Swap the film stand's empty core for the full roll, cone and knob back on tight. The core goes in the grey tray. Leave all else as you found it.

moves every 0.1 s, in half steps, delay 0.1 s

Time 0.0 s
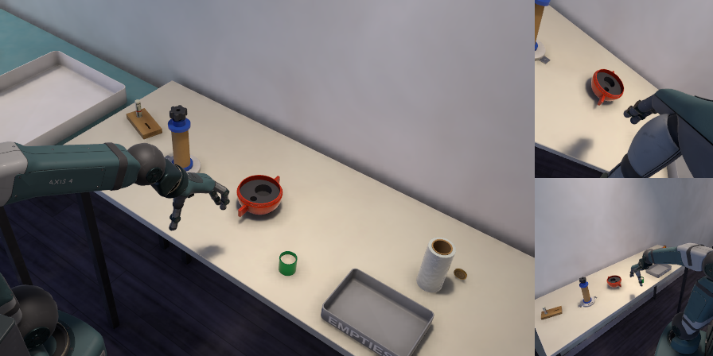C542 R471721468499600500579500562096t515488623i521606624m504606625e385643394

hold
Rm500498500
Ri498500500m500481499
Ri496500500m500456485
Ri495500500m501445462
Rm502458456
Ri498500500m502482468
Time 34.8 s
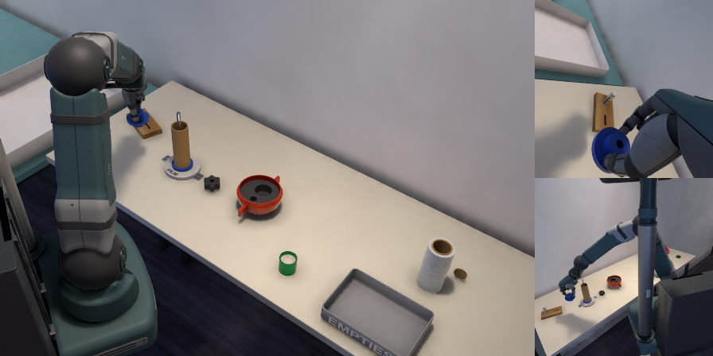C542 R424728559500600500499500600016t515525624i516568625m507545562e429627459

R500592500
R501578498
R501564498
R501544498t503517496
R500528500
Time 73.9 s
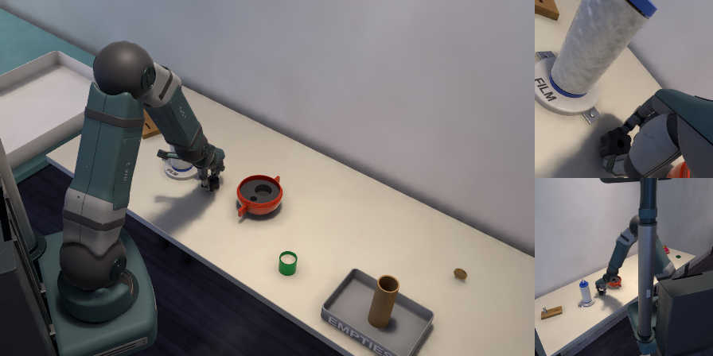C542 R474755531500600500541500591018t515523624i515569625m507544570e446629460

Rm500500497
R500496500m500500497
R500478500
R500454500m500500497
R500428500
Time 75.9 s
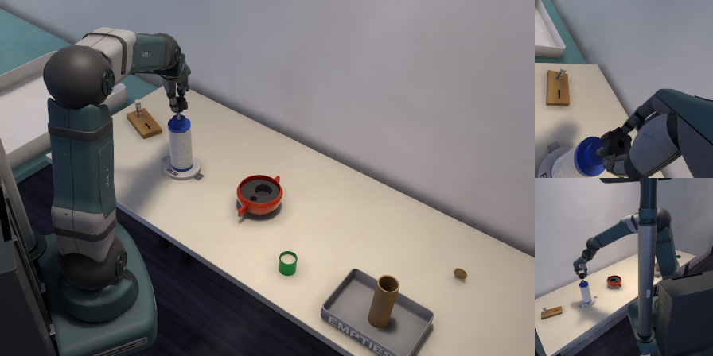C542 R453707550500600500521500598018t515524624i515569625m507545563e433621441

R498500499500500500500
R498500499
hold
R500504500
R501506498
R501508498
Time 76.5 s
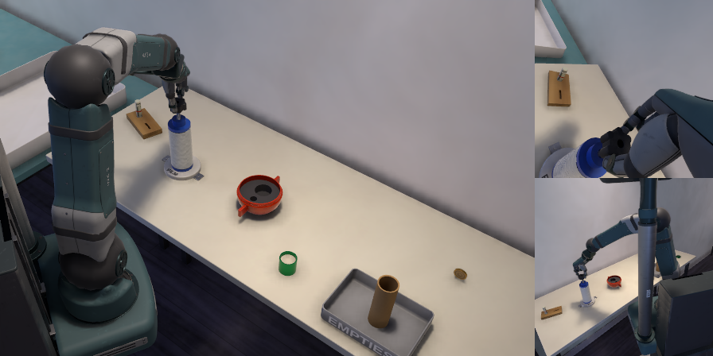C542 R452708550500600500521500598019t515523624i515569625m507545563e433621441

R500510500
R500512500
R500512500
R500510500
R500510500
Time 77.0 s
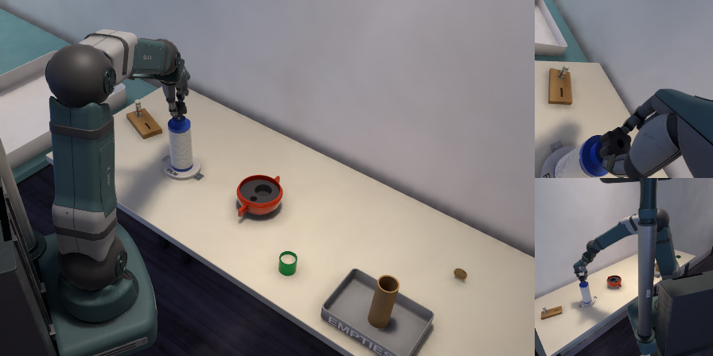C542 R452711550500600500521500598019t515523624i515569625m507545563e433621443

R498510499
hold
Rt501509498i501491498
Rt501511498i501489498
Rt502513497i502488497
Rt501507498i501492498
R501504498t500501500i500499500
Rt500498500i500502500
R500502500t500496500i500504500
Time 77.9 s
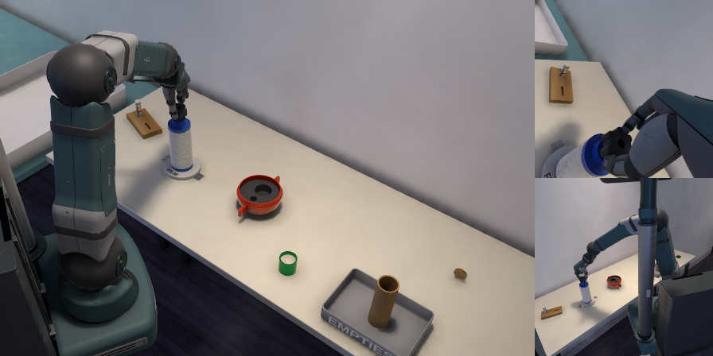C542 R452712550500600500521500598020t515523624i515570626m507545563e433621443

Rt500492500i500508500m500499502
Rt500490500i500511500m500499505
Rt500494500i500507500m500498507
Rm500499507
Ri500499500m500500506
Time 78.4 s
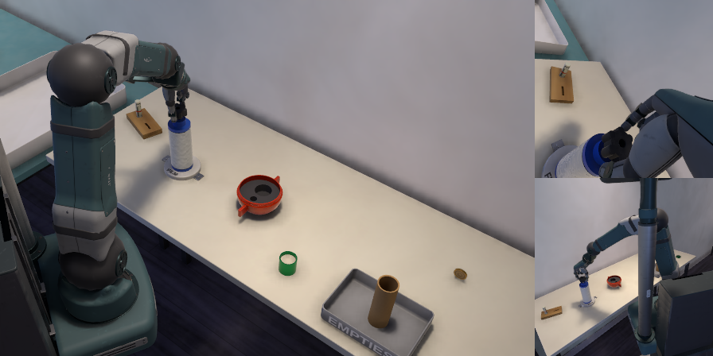C542 R452712550500600500521500598033t515514624i515581625m507543570e434621443

hold
Rm499500503
hold
hold
R503498510
R503496520
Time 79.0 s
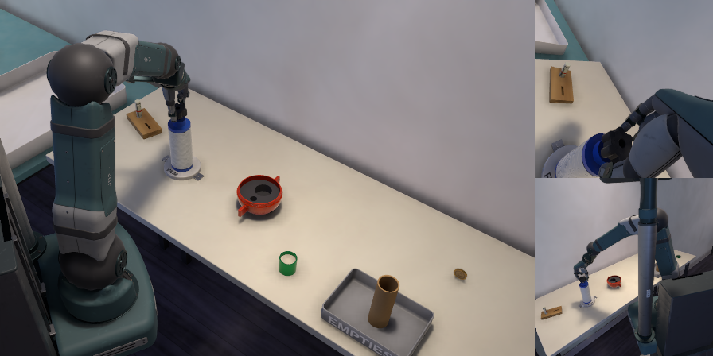C542 R453712551500600500521500598033t515514624i515580626m506543574e434621444

R494498521500496500500
R480500518500494500500
R475500527500494500500
R479500539500494500500t502504501
R498500544500498500500t502506500
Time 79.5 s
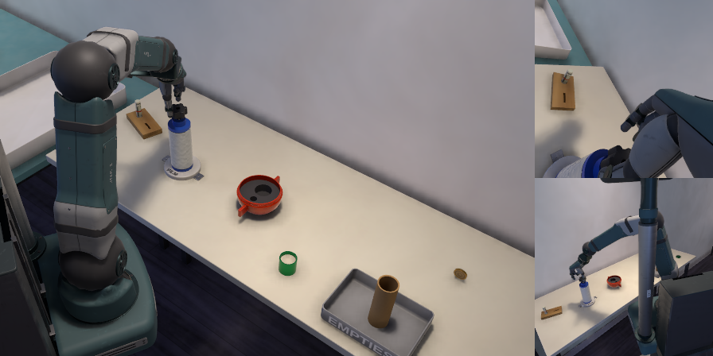C542 R449712558500600500517500599038t515508624i515580626m506543574e434623449

R518500541500502500500t500508500
R537500527502506501500t498508500
R548502510502508501500t495507500
R546502486500510500500t493503500
R536502467500508500500t492498500
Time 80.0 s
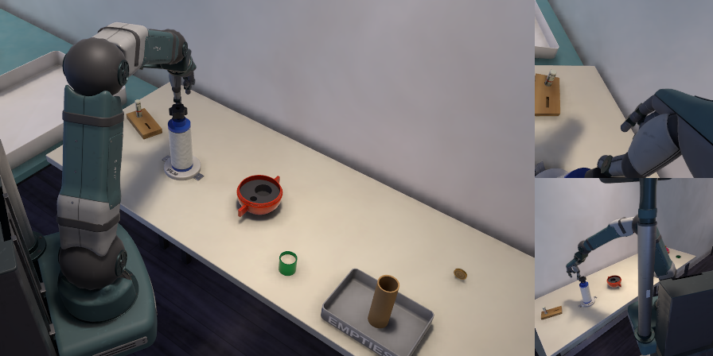C542 R457712563500600500523500597024t518522624i515580626m506543574e436625454

R517502455t493494500
R497502452t496492500
R477502459500498500500t499490500
R460502472500494500500t503490500
R453500495500490500500t505492500
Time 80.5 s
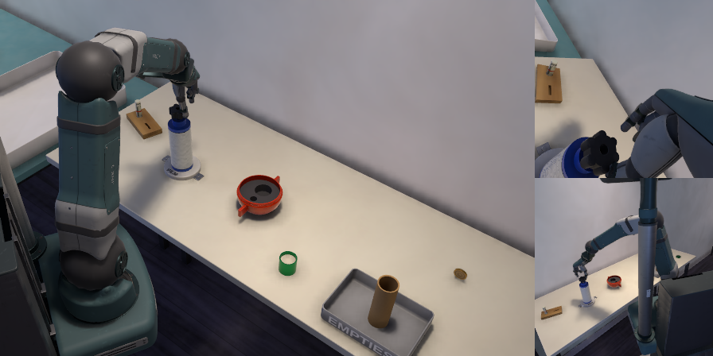C542 R455712553500600500523500597032t509514624i515580626m506543574e435622446

R454500514500490500500t506495500
R468500533500492500500t506499501
R483500543t506502501
R507502543t504505501
R526502538500504500500t502507500
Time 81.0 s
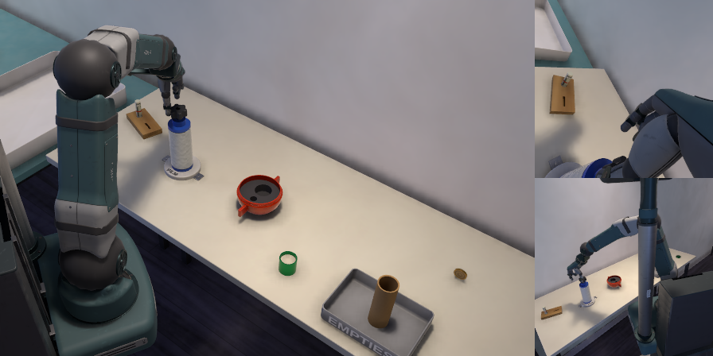C542 R449712561500600500517500599040t519506625i515580626m506543574e434624452

R543500521500508500500t498509500
R551500500500510500500t494508500
R544502476500508500500
R531502458500506500500t490498500
R508504452t492493500
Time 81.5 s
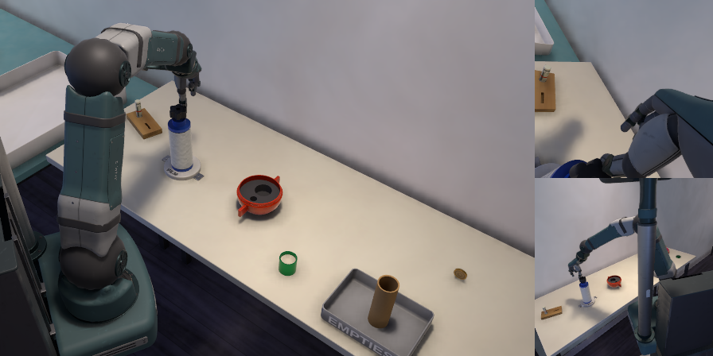C542 R460712560500600500524500597023t516523624i515580626m506543574e437624452

R486504452t495490500
R469502463500496500500t499489500
R457500479500492500500t504490500
R452500503500490500500t506493500
R457500522500490500500t506496500
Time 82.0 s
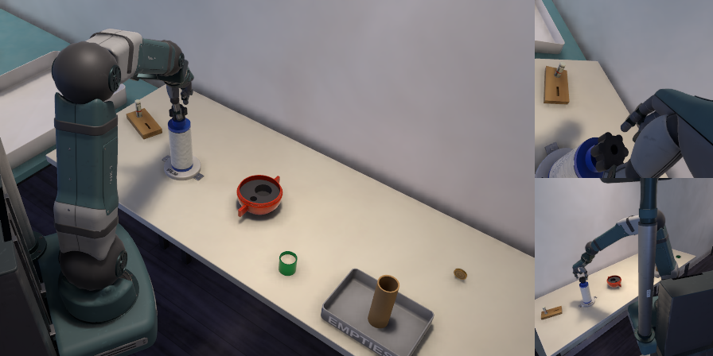C542 R452712554500600500520500598036t510510624i515580626m506543574e434622446

R475502537500494500500t506500501
R494502545t505503501
R517502541500502500500t504506501
R535500531500506500500t501509500
R547500512500508500500t497509500
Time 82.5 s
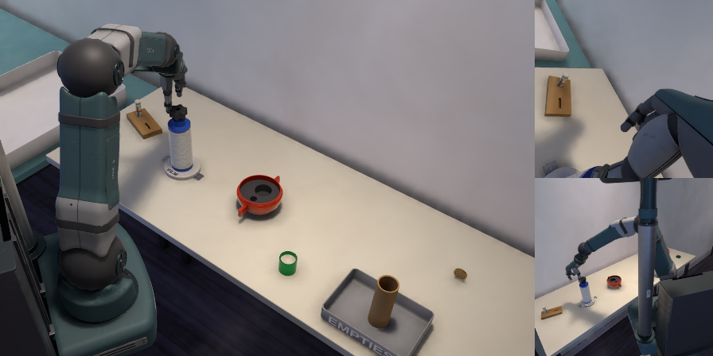C542 R451713563500600499519501598036t523510625i515580626m506543574e435625454

R549502491502508501500t493506500
R537502469503508499500t491501500
R524504455500506500500t490496500
R500504449t492491500
R479504453500498500500t496489501
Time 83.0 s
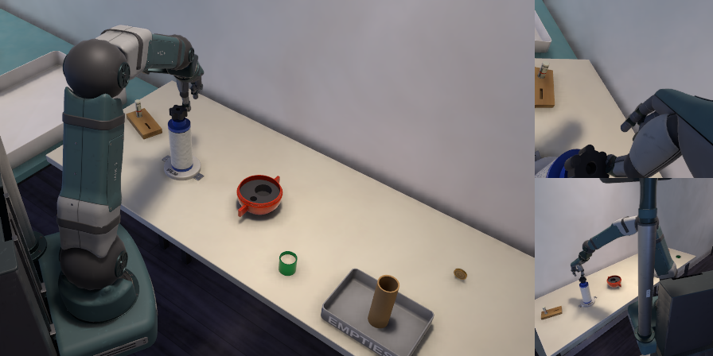C542 R459713557499600500525500597024t511522623i515580626m506543574e436623450

R463502469501492498500t500488501
R453500488500490500500t504491501
R454500512500490500500t505494501
R463502529500492500500t506498500
R482502540t506501500
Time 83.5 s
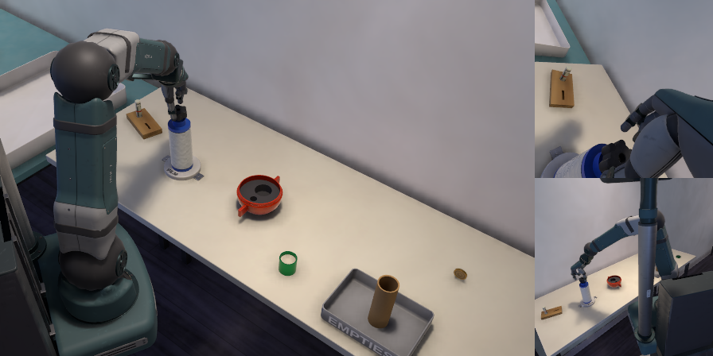C542 R449713556500600500517500598039t511507624i515580626m506543574e434623448

R502502546t506504500
R524500539500504500500t504507500
R540500524500506500500t500509500
R549500502500508500500t495509500
R548502482500510500500t492505500
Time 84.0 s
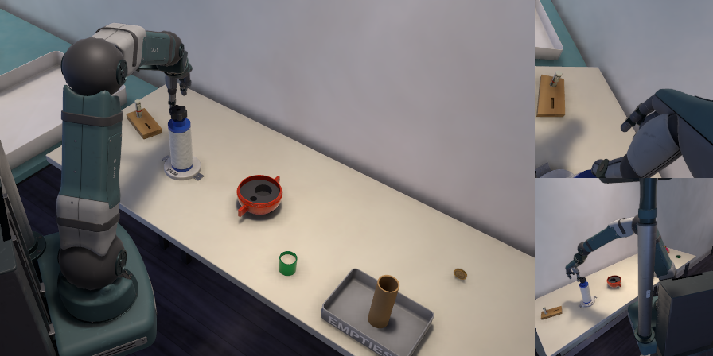C542 R456713563500600500522500598027t523520624i515580626m506543574e436625455

R531502463t490499500
R512504453501504498500t491494500
R495504457t494490501
R487502467500498500500t498488501
R490502481t502488501
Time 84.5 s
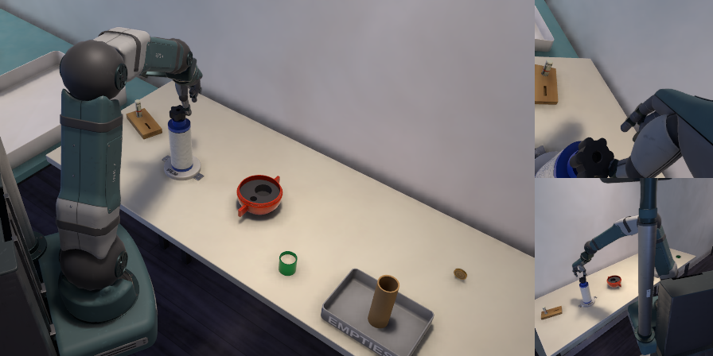C542 R458713555500600500524500597029t508518624i515580626m506543574e436623449

Rt505491500
Rt506494500
Rt506496500
Rt506498501
R498500499t505500501
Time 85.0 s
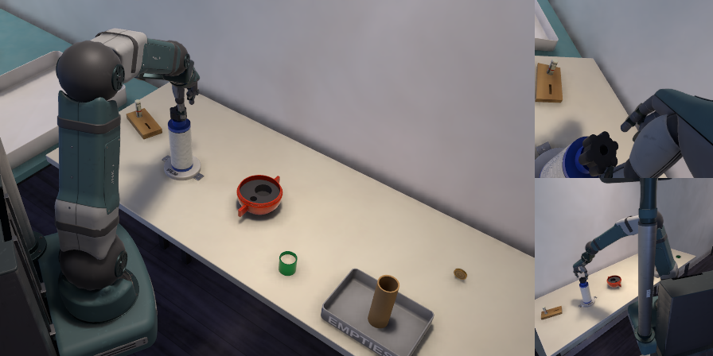C542 R458713554500600500524500597037t513509624i515580626m506543574e435623448

R494500498t504502501
R491500496500498500500t504503500
R489500496t504504500
R489500496500498500500t504504500
R490500498t504505500
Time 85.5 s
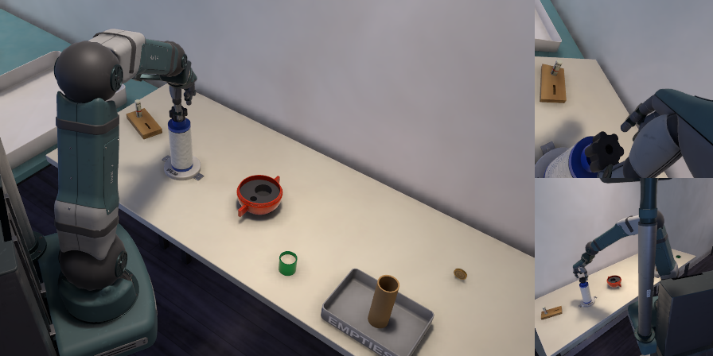C542 R455713553500600500522500598036t514510625i515580626m506543574e435622447

R489500500500498500500t504505500
R489498502t504505500
R489498502500498500500t504506500
R488498504
R489498506500498500500t504507499
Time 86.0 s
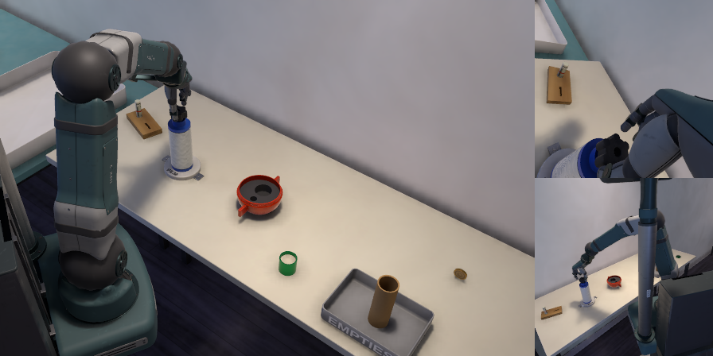C542 R452713553500600500520500598035t516512625i515580626m506543574e434622447

R488500508
R490500509502498501500t503507499
R492498510
R491498512500498500500t501507500
R493498512500498500500
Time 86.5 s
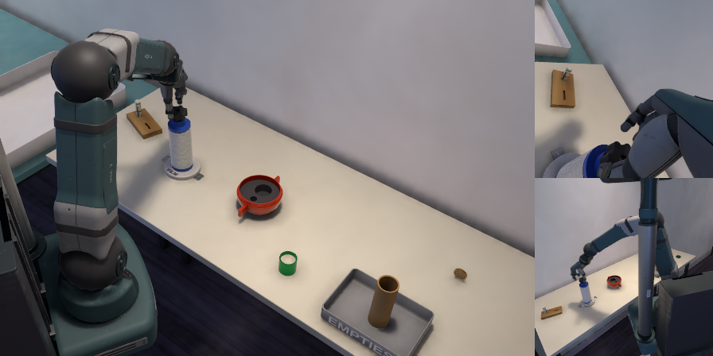C542 R450713555500600500518500598034t516512624i515580626m506543574e434623448

R495498513t501508500
R497500514
R498500516500498500500
R498498516t502511500
R500498517
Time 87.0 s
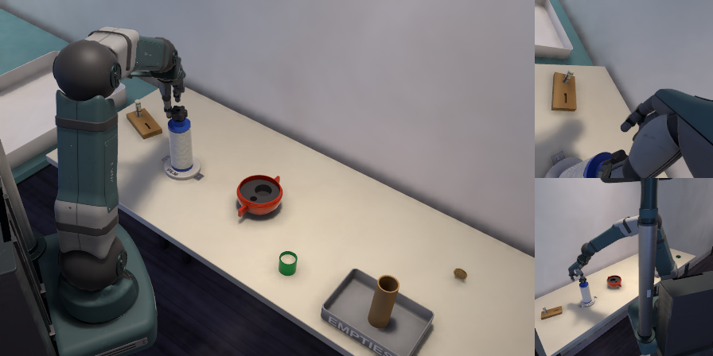C542 R449713558500600499517501599038t516508625i515580626m506543574e434623450

R502500518t501514499
R505500519t501516499
R507500520t501518498
R500502500500500500500t499520498
Rt497521498
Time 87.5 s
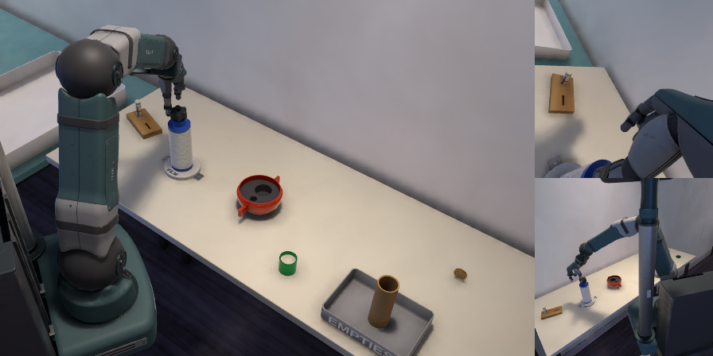C542 R449714558500600498517502599034t519512624i515580626m506543574e434624452

Rt497520498
Rt496517498
hold
Rt495516497
R500498506501496498500
R492494505504486491500t494516497
R485488505506478485500
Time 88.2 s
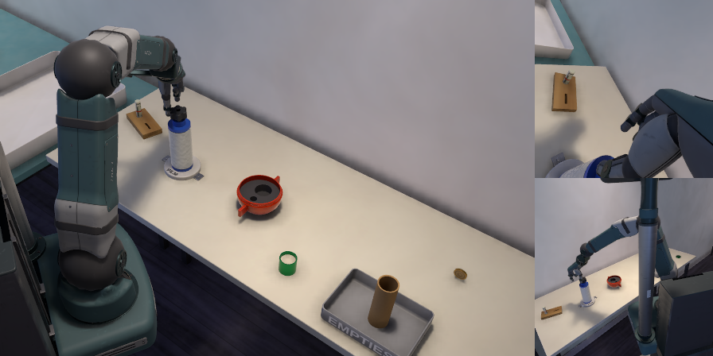C542 R448713558502600499513501599031t517515624i515580626m506543574e434624450

R485482505506474483500t494515498
R488480504507474481500t494513498
R493478502507476481500t493509498
R499478497505478481500t492503499
R500480494505478481500t497494501
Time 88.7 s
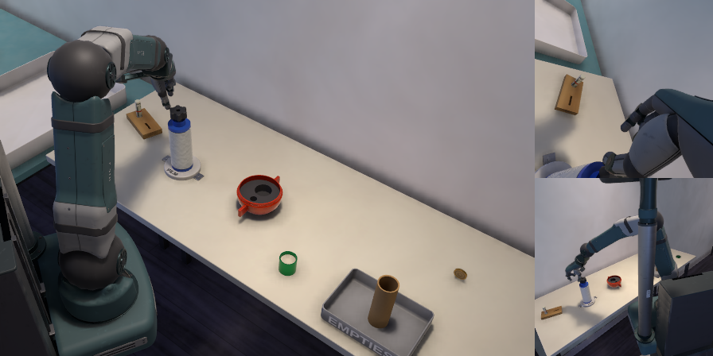C542 R446709558516598506493495600018t512528622i515580626m506543574e432622446

R502486490505480481500t503488502
R506492485505482481500t504488502
R509494482505482481500t503491501
R510498480505482481500
R510498480505484481500t501498500
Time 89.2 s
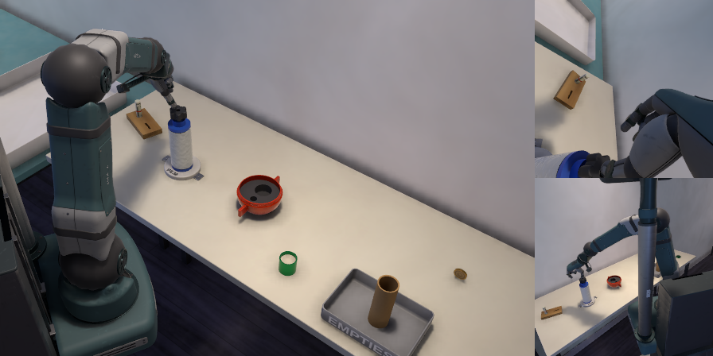C542 R448706555532594516474493596031t514515624i515580626m506543574e432620440

R512500481503484480500
R512504481503484480500
R511510483504484478500
R507514488506482479500
R503518493504482478500
